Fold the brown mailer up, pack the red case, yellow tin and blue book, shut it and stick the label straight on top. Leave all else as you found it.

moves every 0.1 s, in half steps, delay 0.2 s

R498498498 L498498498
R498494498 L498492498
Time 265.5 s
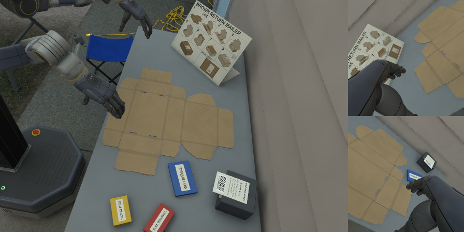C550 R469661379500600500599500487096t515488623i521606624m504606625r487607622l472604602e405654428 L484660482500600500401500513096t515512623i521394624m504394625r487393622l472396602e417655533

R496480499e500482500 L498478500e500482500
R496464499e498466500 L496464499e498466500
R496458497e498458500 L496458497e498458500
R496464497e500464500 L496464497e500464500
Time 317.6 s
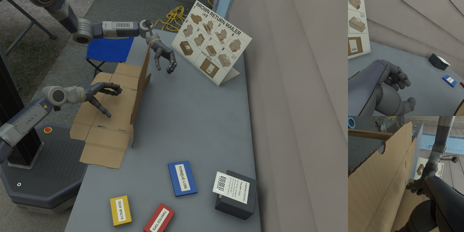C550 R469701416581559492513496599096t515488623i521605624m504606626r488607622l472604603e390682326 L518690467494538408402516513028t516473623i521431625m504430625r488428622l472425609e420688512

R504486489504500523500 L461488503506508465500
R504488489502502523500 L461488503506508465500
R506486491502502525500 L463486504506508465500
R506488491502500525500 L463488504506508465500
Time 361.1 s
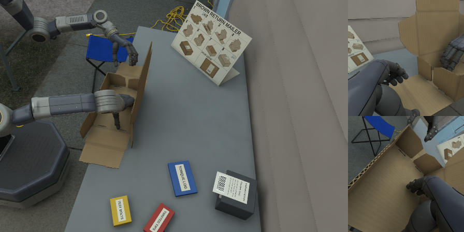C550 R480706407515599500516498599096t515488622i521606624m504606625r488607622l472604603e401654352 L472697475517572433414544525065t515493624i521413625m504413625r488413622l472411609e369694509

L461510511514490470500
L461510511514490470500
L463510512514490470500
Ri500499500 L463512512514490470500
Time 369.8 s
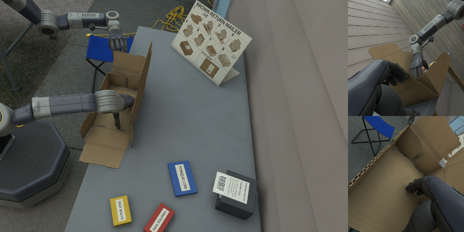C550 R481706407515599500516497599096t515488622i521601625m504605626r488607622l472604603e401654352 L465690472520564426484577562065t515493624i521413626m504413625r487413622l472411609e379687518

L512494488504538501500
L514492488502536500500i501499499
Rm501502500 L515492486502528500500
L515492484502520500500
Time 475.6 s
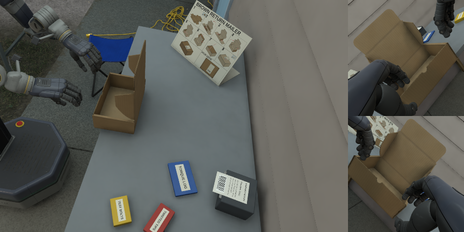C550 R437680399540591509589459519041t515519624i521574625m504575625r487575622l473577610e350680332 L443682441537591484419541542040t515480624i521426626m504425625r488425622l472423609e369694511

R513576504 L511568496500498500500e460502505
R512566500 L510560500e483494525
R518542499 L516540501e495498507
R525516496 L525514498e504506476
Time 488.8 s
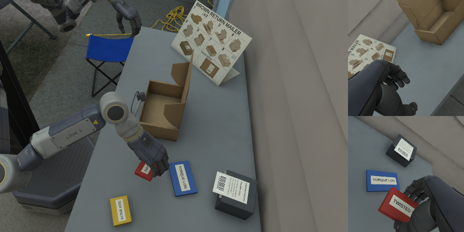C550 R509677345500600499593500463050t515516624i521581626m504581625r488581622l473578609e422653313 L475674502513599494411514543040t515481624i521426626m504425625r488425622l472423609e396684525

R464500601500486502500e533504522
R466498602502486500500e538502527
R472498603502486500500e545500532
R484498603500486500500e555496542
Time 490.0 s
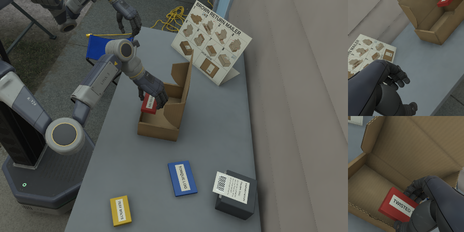C550 R508678408499600500599501487050t515516624i521581626m504581625r488581622l473578609e452650340 L475674502513599494411514543040t515481624i521426626m504425625r488425622l472423609e396684525

R531546522e504516525
R517564509e494528511
R509568504e489530504
R504556501
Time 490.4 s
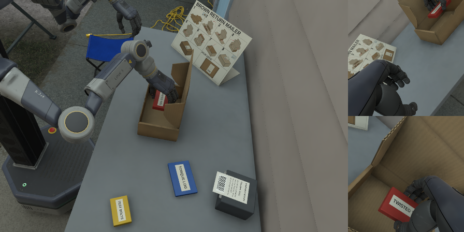C550 R517683415499600500599501488050t515516624i521581626m504581625r488581622l473578609e456650350 L475674503513599494411514543040t515481624i521426626m504425625r488425622l472423609e396684525

R500542498500500498500
R498534498
R498532498
R498534498
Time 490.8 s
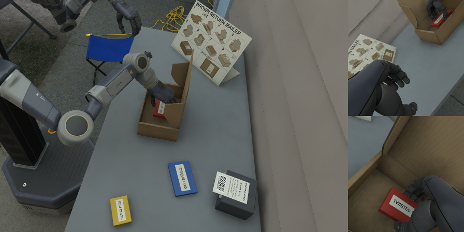C550 R519697416499600500599501488050t515516624i521581626m504581625r488581622l473578609e454655351 L475674503513599494411514543040t515481624i521426626m504425625r488425622l472423609e396684525

R498530498
R498522498
R498508500
hold
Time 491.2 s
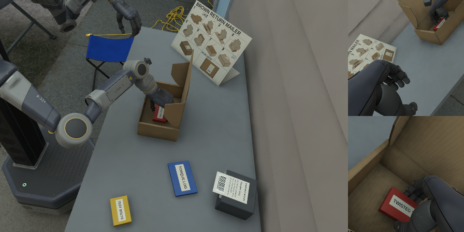C550 R519704416499600500599501488050t515516624i521581626m504581625r488581622l473578609e452659351 L475674503513599494411514543040t515481624i521426626m504425625r488425622l472423609e396684525

hold
R498498498
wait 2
R499498496 L496498497
L496496497
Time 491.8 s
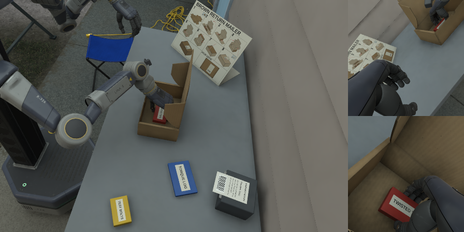C550 R519705416500600500599500488050t515516624i521581626m504581625r488581622l473578609e452660351 L475674503513599494411514543040t515481624i521426626m504425625r488425622l472423609e396684525

hold
L498498498
hold
R496500497t500513498i499492499m501496499r500498500
Rt500504500i500497500m500499500r500499500
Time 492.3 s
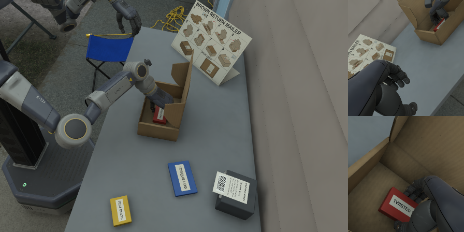C550 R519705416500600500599500488050t515516624i521581626m504581625r488581622l473578609e452660351 L475674502513599494411514543040t515481624i521426626m504425625r488425622l472423609e396684525

Rt500499500i500501500m500501500r500501500l500501500
R498498500t500498500i500502500m500502500r500502500l500503500
Rt500497500i500504500m500504500r500504500l500504500
Rt500496500i500504500m500505500r500505500l500505500
Rt500489500i500509500m500509500r500509500l500510499
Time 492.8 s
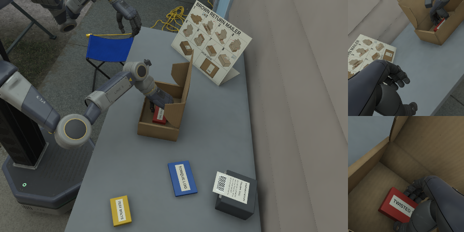C550 R519705416500600500599500488054t515513624i521582626m504583625r488582622l473580609e452660351 L475674502513599494411514543040t515481624i521426626m504425625r488425622l472423609e396684525

Rt500491500i500506500m500506500r500507500
hold
Rl500502500
hold
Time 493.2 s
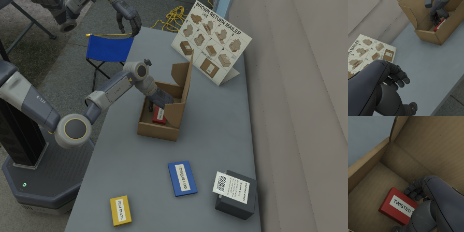C550 R519705416500600500599500488070t515505625i521590626m504590625r488590622l473589609e452660351 L475674502513599494411514543040t515481624i521426626m504425625r488425622l472423609e396684525

hold
Rl500501500
Rl500502500
R498496498
R498480498e507486497
R498462498e511478496
R498458500
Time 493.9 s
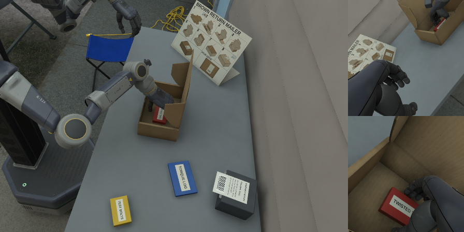C550 R519705416500600500599500488073t515503624i521590626m504591625r488591622l473592608e452660351 L475674502513599494411514543040t515481624i521426626m504425625r488425622l472423609e396684525

R496464499
R494468499
R492464497
R491446496
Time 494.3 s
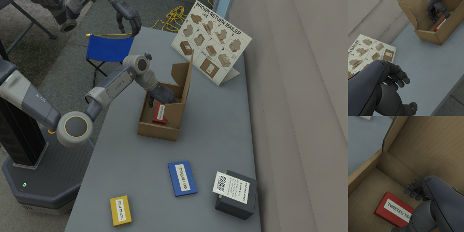C550 R519697416500600500599500488073t515503624i521590626m504591625r488591622l473591609e454656350 L475674502513599494411514543040t515481624i521426626m504425625r488425622l472423609e396684525

R487430496e511466494
R477432492
R464442485
R447466478
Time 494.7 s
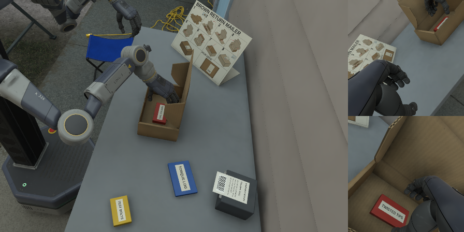C550 R517686415500600500599500488073t515503624i521590626m504591625r488591622l473591609e455651349 L475674502513599494411514543040t515481624i521426626m504425625r488425622l472423609e396684525

R435486468
R435496454500498500500e470514452
R443500441500496500500e460512438
R459500424500494502500e449514432
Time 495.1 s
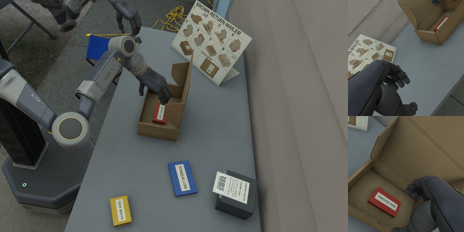C550 R507677411500600500599500488073t515503624i521590626m504591625r488591622l473591609e453651344 L475674502513599494411514543040t515481624i521426626m504425625r488425622l472423609e396684525

R473500412500492502500e438516428
R479500403500490502500e426514426
R479500399500490500500e417514430
R482498397500490500500e414512438
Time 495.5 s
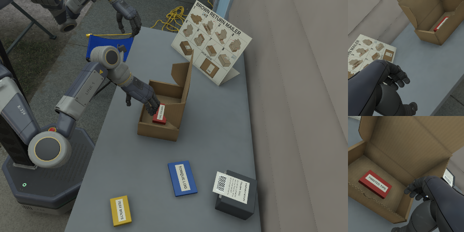C550 R498677398500600500600500491073t515503624i521590626m504591625r488591622l473591609e442654329 L475674502513599494411514543040t515481624i521426626m504425625r488425622l472423609e396684525

R486496396500488500500e412510448
R490494397500486500500e416506459
R492494397500486500500e421504466
R492494397500488500500e428502473
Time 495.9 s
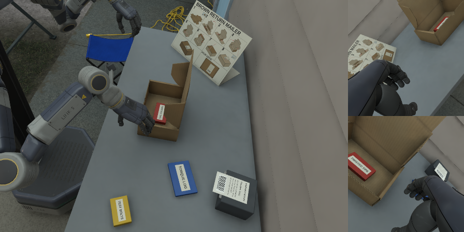C550 R494677373500600500600500501073t515503624i521590626m504591625r488591622l473591609e423656315 L475674502513599494411514543040t515481624i521426626m504425625r488425622l472423609e396684525

R492494397500488500500
R492494397500486500500
R492494397500486500500
R492494397498488500500e463490489
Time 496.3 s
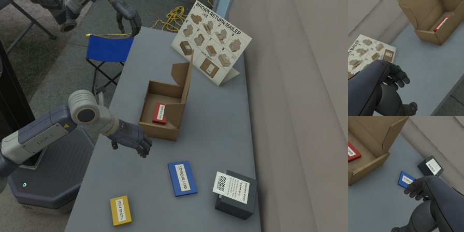C550 R493676350500600500599500511073t515503624i521590626m504591625r488591622l473591609e406657309 L475674502513599494411514543040t515481624i521426626m504425625r488425622l472423609e396684525

R492494399498488500500e473486491
R492494407500488500500e481488493
R494496422500488500500e489490494
R496510442498492500500
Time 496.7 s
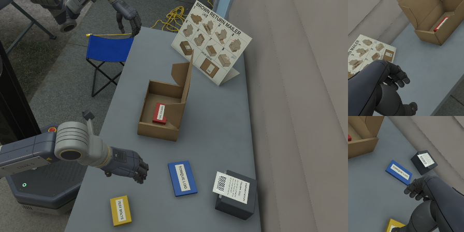C550 R492675328500600500598500521073t515503624i521590626m504591625r488591622l473591609e397656307 L475674502513599494411514543040t515481624i521426626m504425625r488425622l472423609e396684525

R496524463498496500500
R497536483
R497540495
R498526500500500500500
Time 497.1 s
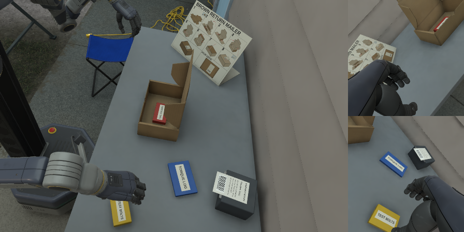C550 R491677314500600500596500527073t515503624i521590626m504591625r488591622l473591609e395656306 L475674502513599494411514543040t515481624i521426626m504425625r488425622l472423609e396684525

hold
hold
R497498504
hold
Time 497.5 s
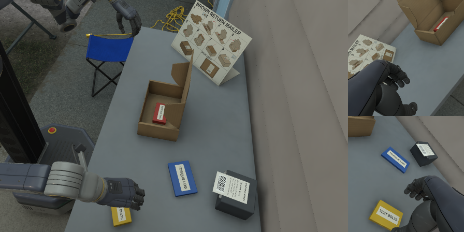C550 R491683313500600500596500527073t515503624i521590626m504591625r488591622l473591609e395659308 L475674502513599494411514543040t515481624i521426626m504425625r488425622l472423609e396684525

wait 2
L498500502
R497498504
L500500502
hold
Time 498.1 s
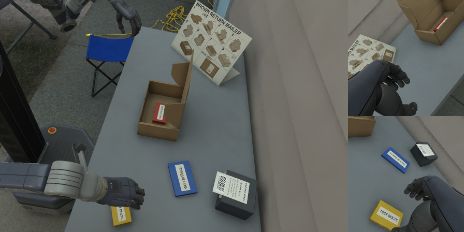C550 R491683314500600500596500527073t515503624i521590626m504591625r488591622l473591609e394659308 L475674502513599494411514543040t515481624i521426626m504425625r488425622l472423609e396684525

L498500502
hold
R498510500
R498530500500498500500
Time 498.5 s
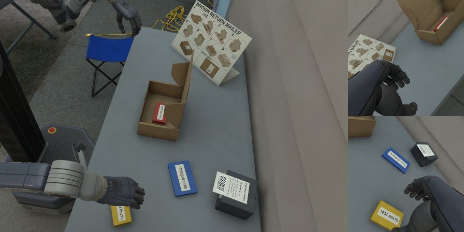C550 R491683314500600500596500527073t515503624i521590626m504591625r488591622l473591609e394659308 L475674502513599494411514543040t515481624i521426626m504425625r488425622l472423609e396684525

R496542499e492516509
R496542501
R498540500
R498538500
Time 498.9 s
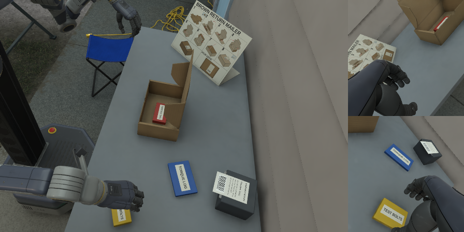C550 R490690314500600500596500528073t515503624i521590626m504591625r488591622l473591609e393662309 L475674502513599494411514543040t515481624i521426626m504425625r488425622l472423609e396684525

R498540500
R498546502
R498542502
R498532502
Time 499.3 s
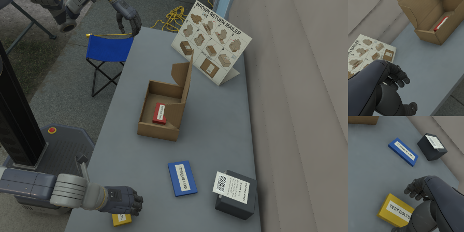C550 R490698314500600500596500528073t515503624i521590626m504591625r488591622l473591609e392666312 L475674502513599494411514543040t515481624i521426626m504425625r488425622l472423609e396684525

R498520502
R498508500
hold
hold
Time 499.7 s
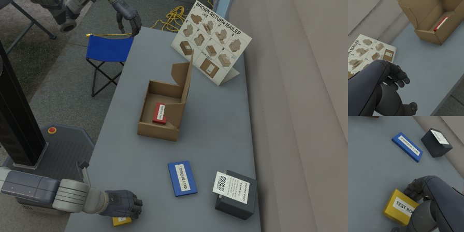C550 R490705314500600500596500528073t515503624i521590626m504591625r488591622l473591609e391670314 L475674502513599494411514543040t515481624i521426626m504425625r488425622l472423609e396684525

hold
Rt500508500i500493500m500492500r500492500l499492501
Rt500512500i500489500m500488500r500488500l499488501
Rt500512500i500489500m500488500r500488500
Rt500499500i500499500m500499500r500495500l500498498
Rt500504500i500499500m500499500r500496500l500500499
